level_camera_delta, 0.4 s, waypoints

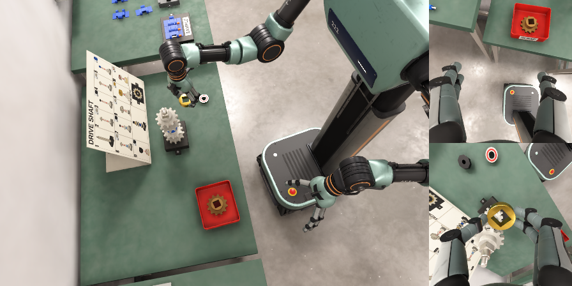R -176 930 578, 0 100 0, 87 0 -50, 42, tips 0 -30 145, 12 30 146, -12 30 147. L 198 952 186, -47 87 -16, -32 0 95, 126, tips 0 75 145, 12 -74 147, -12 -74 147. Base. Camera 1155, -7 92 39, 100 7 0

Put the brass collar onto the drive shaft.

R445444458500498500485t500511497i500492498m500492498 L500500500 B500500500
